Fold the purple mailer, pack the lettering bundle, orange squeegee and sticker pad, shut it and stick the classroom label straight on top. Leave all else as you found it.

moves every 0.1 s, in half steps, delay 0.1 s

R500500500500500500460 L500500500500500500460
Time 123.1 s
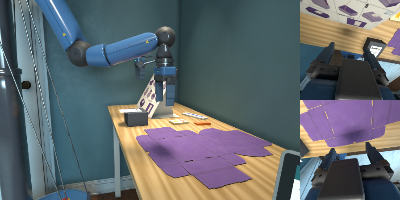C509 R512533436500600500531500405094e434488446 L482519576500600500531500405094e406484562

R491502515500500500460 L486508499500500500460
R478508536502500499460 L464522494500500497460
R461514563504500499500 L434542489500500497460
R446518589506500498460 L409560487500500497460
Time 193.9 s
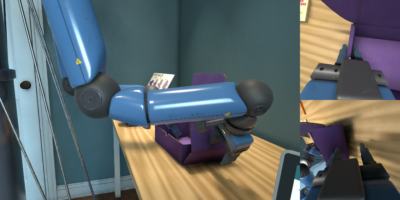C509 R549560392496578563528561426060e473515358 L529573466549580535534520408024e422517458

R482484556506502501500
R484496560502504496500
R487506557495506491500
R491512552486506486500
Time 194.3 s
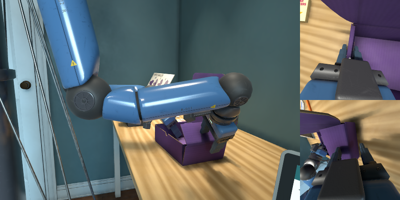C509 R545557404499577564527562426060e467516360 L529573466549580535534520408024e422517458

R496516545476506481500
R501518538470506476500
R503518529464506472500
R510522518465508470500
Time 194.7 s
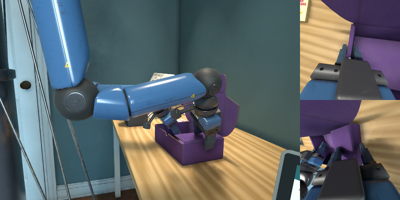C509 R544560412512585551531545416060e460517362 L529573466549580535534520408023e422517458

R515526511469508466500
R518528509473506460500
R519528508477504459500
R516532507485502466500
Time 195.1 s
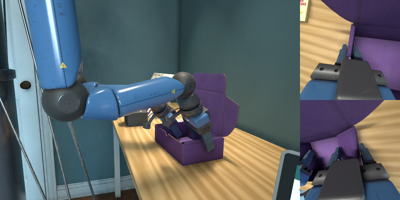C509 R546565416541587526534511407060e454518361 L529573466549580535534520408023e422517458

R512534505491502474500
R507522502496500485500
R506510501
hold
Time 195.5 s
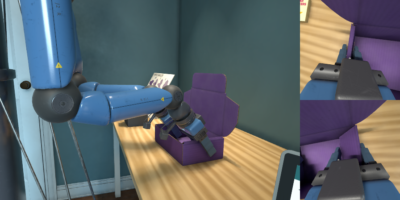C509 R548570417555581520535499406061e451518359 L529573466549580535534520408023e422517458

hold
R508504491489502496490
R512506480478500492490
R513506479474500490490
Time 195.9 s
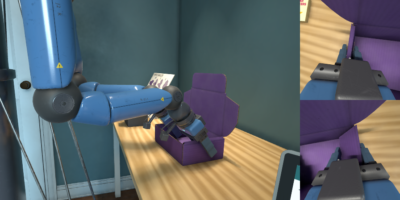C509 R548571415557580516535494406061e451518359 L529573466549580535534520408023e422517458

R513506479475500492500
R513500481485502494490
R510500484495502497490
R510500487500502497460
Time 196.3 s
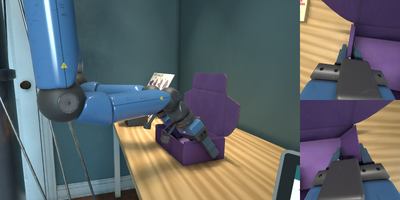C509 R550572412560580505535479409054e452518360 L530573465549580535534519408024e423517458

R508500488500500497490
R505502493499500498460
hold
hold
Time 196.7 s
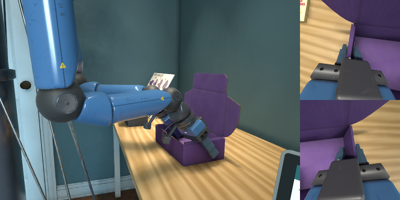C509 R550572411560580505535480408036e452518360 L530573465549580535534519408024e423517458

hold
R500504503497502497500
hold
hold
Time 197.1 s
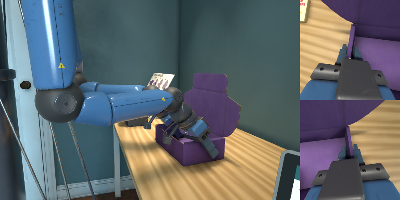C509 R551571410560580507535482408023e452518359 L530573465549580536534520408023e423517458

hold
hold
hold
hold
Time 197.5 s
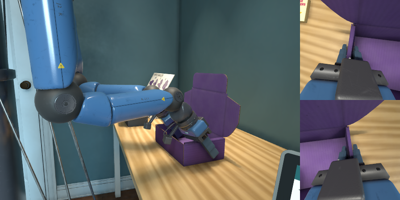C509 R551571410560580507535482408021e451518359 L530573465549580536534520408023e423517458

hold
hold
hold
hold
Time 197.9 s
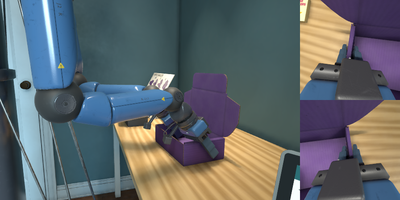C509 R551571410560580507535482408020e451518359 L529573466549580536534520408023e423517458

hold
hold
hold
R501512504495502494507
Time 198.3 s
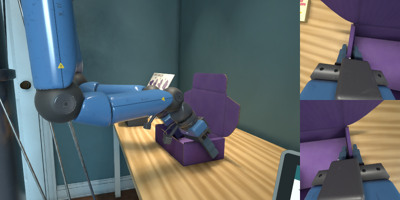C509 R551571410560580507535482408020e451518359 L529573466549580536534520408023e423517458

R504520502
R504524502495502494500
R503528500
R501530502495502497507
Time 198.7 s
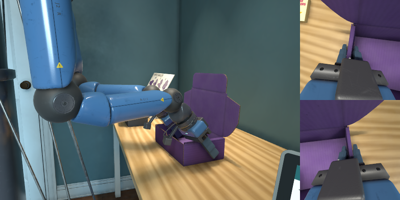C509 R551571410562579507535481408022e451518359 L529573466549580536535520408024e423517458

R501532502
R501534502499502498507
R501536502499502498500
R501534502499502498507
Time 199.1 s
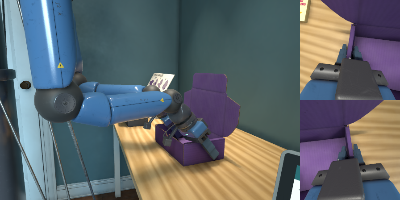C509 R551572410562579506535480408024e452518360 L529573466549580536535520408024e423517458

hold
R503530503499500496500
hold
hold
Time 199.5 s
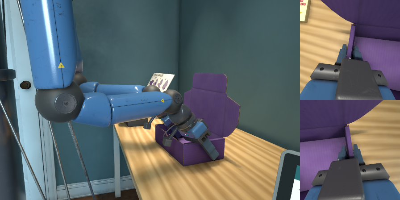C509 R551573410561579506535479409024e452518360 L529573466549579536535520408024e423517458

hold
hold
hold
hold
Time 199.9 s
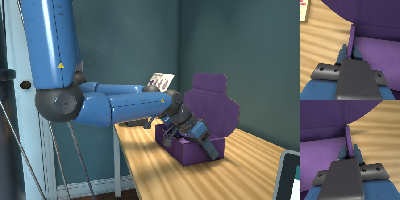C509 R551573410561579506535479409024e452518360 L529573466549579536535520408024e423517458

hold
hold
hold
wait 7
R501528502500500497510
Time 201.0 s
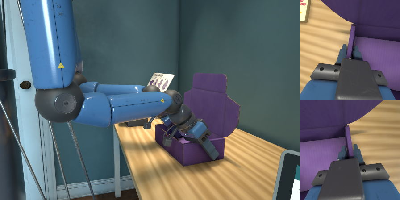C509 R551573410561579506535479409024e452518360 L529573466549579536535520408024e423517458

R501528502500500497505
hold
hold
R504524502499502496500
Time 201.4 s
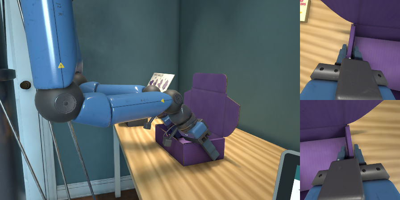C509 R551573410561579506536480409034e452518360 L529573466549579536535520408024e423517458

hold
R504524502
hold
hold
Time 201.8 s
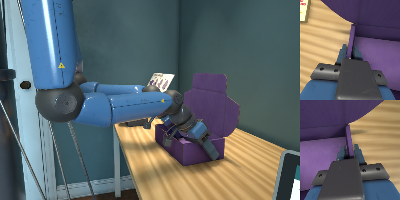C509 R551573410560579506536480409029e452518360 L529573466549579536535520408024e423517458

hold
hold
R504510499501502494540 L498512504505500496540
R503500497501504494540 L498502501505500496540
R503496497499504493540 L498498501503500495540
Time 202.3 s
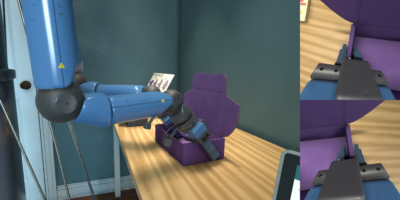C509 R551573410560580506536480409029e452518360 L529573466549580536535520408024e423517458

R503494500501502494540 L498496501503500495540
R502492499502500496540 L498492501502500496534
R499484498502500499540 L497486500
R492474499504502507500 L493468495493498504500
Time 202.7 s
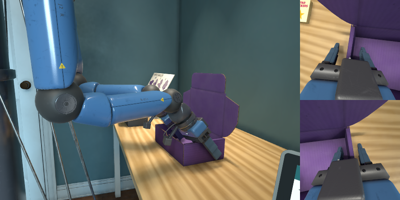C509 R551571410562578506535479409054e451518359 L529572466550579537535520408073e422518458

R486462499506502516500 L487452490480498511500
R482448497506502523500 L480434488473498517500
R476438493507504528500 L474424493472500520500
R480436482510502528500 L477426513483516514500
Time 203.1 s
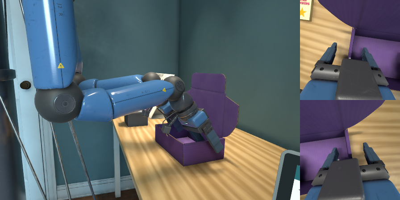C509 R549563409553584508535486407080e451518359 L526561464544586527535511407080e422517459

R490440466513502525500 L484440537496536508500
R514462445520502515500 L495464556510554502500
R532486429526500500500 L506486567520564499500
R533498436522500495500 L513502567524568498500
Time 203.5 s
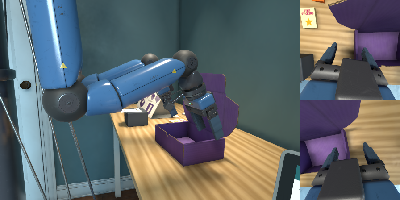C509 R547551402539591517535502406080e454518360 L523548471542590513510509401080e421517460

R526498456515502496500 L516510560526566497500
R513500479509502498500 L515512547523556497500
R502500493 L514512535519542498500
L508508519512524498500
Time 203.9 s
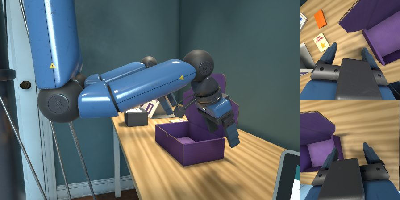C509 R553550391541587528535514407080e452518359 L526549484548587506464527411080e422517462

R500500500
L500500500
hold
hold
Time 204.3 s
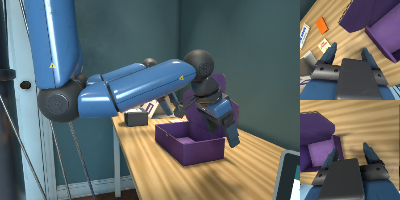C509 R553550391541587528535514407080e452518359 L527550486550587505455531417080e423517463

hold
R497500500
R496500501
hold
hold
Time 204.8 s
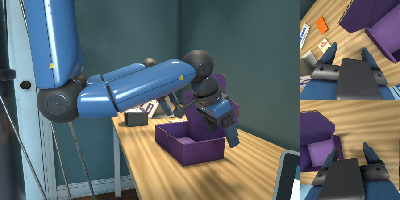C509 R552550391541587528534514407080e452518359 L527550486550587505455531416080e423517463

hold
R500498500
Re503510500 L500498500e500510500
Re506520501 Le504520502
Re507528502 Le507528502
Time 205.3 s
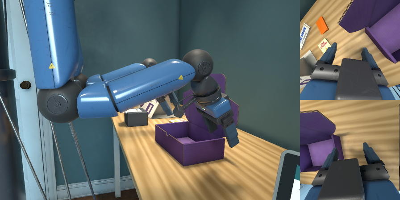C509 R552550391541587528534514407080e452519359 L527550486550587506455531416080e423518463

Re510532502 Le507530502
Re510532502 L500500500e510532502
R500500500e510528502 Le507528502
Re507522502 Le506520501
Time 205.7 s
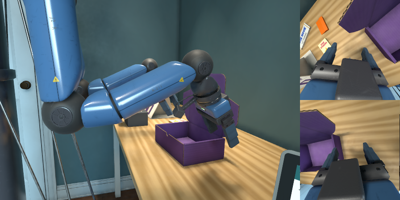C509 R552550391541587528534514407080e454525360 L527550486550587506455531416080e425524463

L500500500
hold
hold
hold
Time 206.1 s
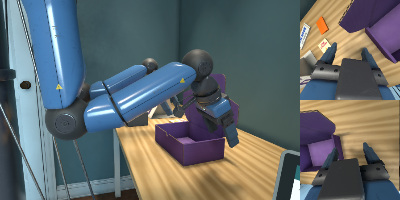C509 R552550391541587528534514407080e455528360 L527550486550587506455531416080e426527463

hold
R501502502 L498500501 B500500499
R500500503500498500500 L497500503 B500501498
R501500504 L497500503500498500500 B500501497
R502500506500498500500 L495500504 B500502496
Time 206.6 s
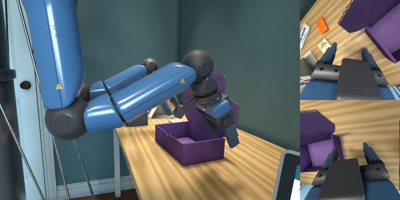C509 R552550391541587528535514407080e455528360 L527550486550587505455531417080e425527463

R504500507500498500500 L494500505500498500500 B500502494
R502498509500498500500 L495500507500498500500 B500503493
R503498510500496500500 L494500508500496500500 B499503492
R505500512500496500500 L491500508500496500500 B499503491
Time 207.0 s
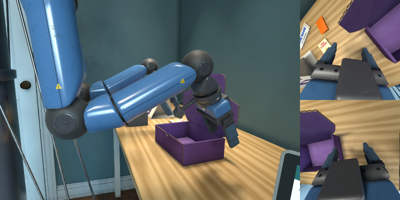C509 R552550392541587528535514407080e455528360 L527550486550587505455531417080e425527464

R505500512500496500500 L489500509500496500500 B500504490
R506500513500496500500 L490500510500496500500 B500505489
R507500518500494500500 L492500512500494500500 B500505487
R505500519500494500500 L489500515500494500500 B499505486
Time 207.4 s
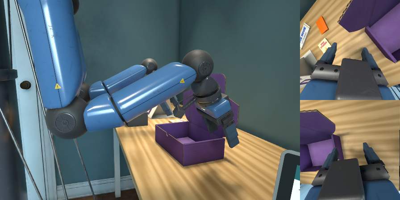C509 R552550392541587528535514407080e455528361 L527551486550587505455531416080e425527465

R507500518500494500500 L487500513500494500500 B499505485
R508498519500494500500 L485500513500494500500 B499506485
R507498521500494500500 L485498513502494499500 B500506484
R506500523500492500500 L486500517500492500500 B500507482
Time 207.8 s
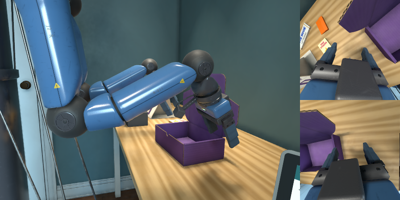C509 R552550392541587528535514407080e455527362 L527551486550587505455531416080e425527466

R509500524500492500500 L485500520500492500500 B500507481
R510500525500492500500 L484500518500492500500 B499508481
R509500526502492499500 L483500517500492500500 B499508481
R509498526502492499500 L481500518500492500500 B499508479
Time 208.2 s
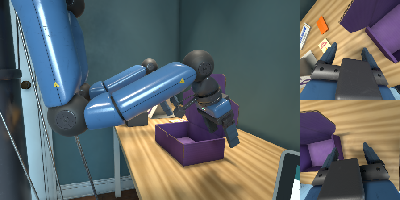C509 R553550392541587528535513407080e454527364 L527551487550586506455531416080e424528468

R509498526500492500500 L481500518500492500500 B499508478
R510500528500492500500 L481500518500492500500 B499508478
R510500528500490500500 L481500521500490500500 B500508478
R510498528500490500500 L481500521500490500500 B500509477
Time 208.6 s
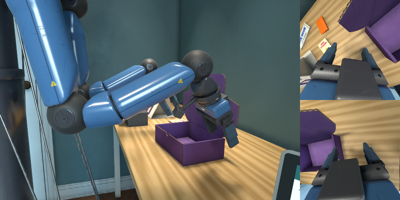C509 R552550392541587528535514407080e453526365 L527551486550586505455531416080e424528470

R510500531500490500500 L481500521501490502500 B499509477
R510500531500490500500 L479500522501490502500 B499509477
R510498531500492500500 L478498521500490500500 B499509476
R510498531500492500500 L478498521500490500500 B499510475
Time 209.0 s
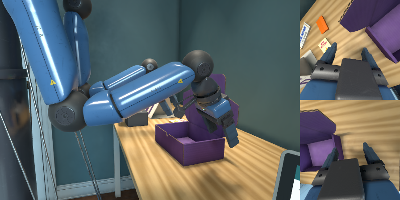C509 R552550392541587528535514407080e453525367 L527551487550587506455531416080e424528473

R511500530500490500500 L479500522500490500500 B499510476
R513500531500490500500 L479500522500490500500 B500509476
R511500532500490500500 L479500522500492500500 B500509476
R511500530500490500500 L479500522500492500500 B500509475
